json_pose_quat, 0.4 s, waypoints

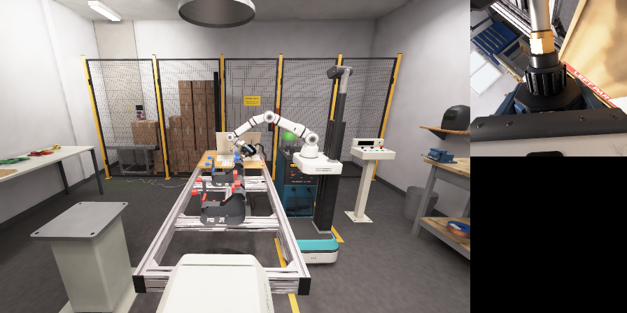R 574 17 163, -75 38 -54, 13 -72 -69, 78. Base. Camera 733 1636 638, -2 -96 -30, -100 2 0
{"arm": {"position": [0.574, 0.017, 0.163], "rotation": [0.313, -0.853, -0.211, 0.362], "gripper": 0.078}, "base": [0.000, 0.000, 0.000]}

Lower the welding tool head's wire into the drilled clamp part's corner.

{"arm": {"position": [0.581, 0.020, 0.144], "rotation": [0.318, -0.848, -0.235, 0.353], "gripper": 0.068}}
